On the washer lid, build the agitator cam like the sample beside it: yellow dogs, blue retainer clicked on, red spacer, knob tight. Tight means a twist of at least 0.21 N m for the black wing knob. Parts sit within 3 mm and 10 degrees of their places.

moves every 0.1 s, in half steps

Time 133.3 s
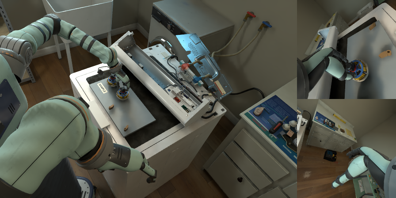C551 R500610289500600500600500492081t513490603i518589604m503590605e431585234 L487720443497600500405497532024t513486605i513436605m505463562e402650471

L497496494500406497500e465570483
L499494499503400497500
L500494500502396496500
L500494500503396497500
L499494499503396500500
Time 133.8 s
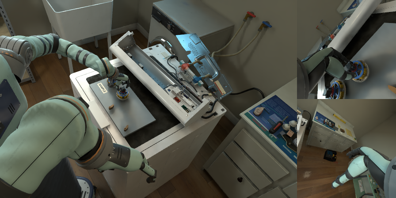C551 R500610289500600500600500492081t513490603i518589604m503590605e431585234 L487720444499600498419498441024t513486605i513436605m505463562e399671463

L500496497503396500500
L500496497503396500500e560600400
L500494497504396502500
L500492497504402502500e569598329
L499494496504414502500t500497500i500502500e572574311
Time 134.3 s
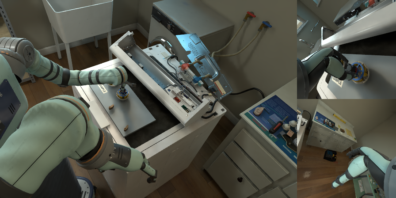C551 R500610289500600500600500492081t513490603i518589604m503590605e431585234 L488719444502600497501497400024t513486605i513436605m505463562e415697433

L493500493504438504500t500494500i500505500e557536354
L493502493504464504500i500505500e535510417
L496498498504484502500t500494500i500505500e516502461
L496498501t500494500i500505500
Lt500494500i500505500
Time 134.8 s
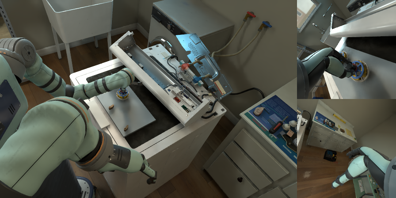C551 R500610289500600500600500492081t513490603i518589604m503590605e431585233 L487719443500600499525499403012t513477605i513444606m506463562e424702411

L499500501t500495500i500506500e502500493
L499498499500506500500t499500500i500506500e497502494
L499498499500516500500t500493498i501505498e488504508
L499498501501540499500t500487496i502511496m500500498
L499498501501568499500t500484495i502513495m500500497
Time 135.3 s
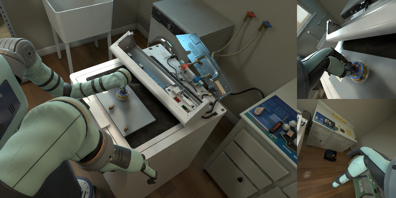C551 R500610288500600500600500492081t513490603i518589604m503590605e431585234 L488720443500600500503500400007t513474605i513446605m506463561e420703414

L499498501500588500500t501485495i503515495
L496500501497598500500t501483494i503517494m500500497e422446649
L496500501497604500500t502481493i503519493
L497500500497604500500t502479492i503521491m500500497
L499500499497604500500t502478491i504521491
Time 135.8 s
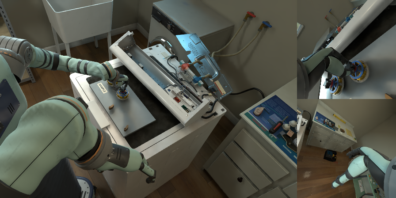C551 R499610289500600500600500492081t513490603i518589604m503590605e431585233 L487720443499600501421500438006t514474604i513447605m506463557e400688450

L499498499497604500500m500500497
L499498499497604500500
L499500499497606500500e492414553
L497500500497604500500t502479492m500500498
L499498501497602500500e527448524
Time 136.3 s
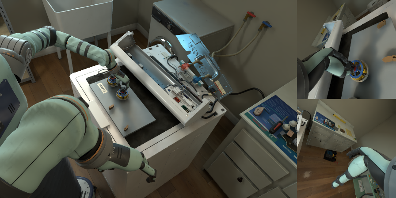C551 R500610289500600500600500492081t513490603i518589604m503590605e431585234 L487720444499600501405498531006t516473604i515446605m506463554e396664467

L500498500497602500500
L500498497497604500500
L499498496497604500500t496480492m500499499
L499498496500606500500
L497498494500606500500
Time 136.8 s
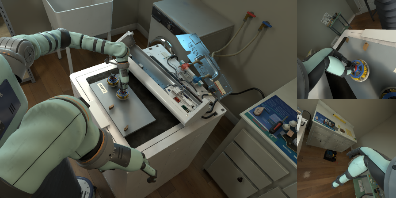C551 R500610289500600500600500492081t513490603i518589604m503590605e431585234 L488720444500600501473499596006t519473604i514447605m506462552e411664465

L497498494499604501500
L497498494501606501500t493480492
L497496494501606501500
L495496494501606501500
L495496494500606500500t490480492
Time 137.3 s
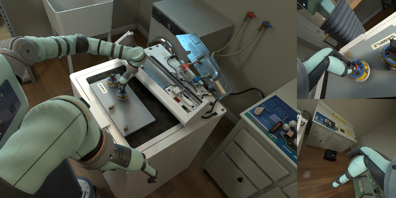C551 R500610289500600500600500492081t513490603i518589604m503590605e431585233 L488720443501600500564500577005t523472604i513447605m506462552e433663456

L496496496500600500500
L494496497503592500500t487480492e541478479
L494496497503566500500e527472491
L496496498501538501500t484482493i504522491
L496496498500518500500t483482493
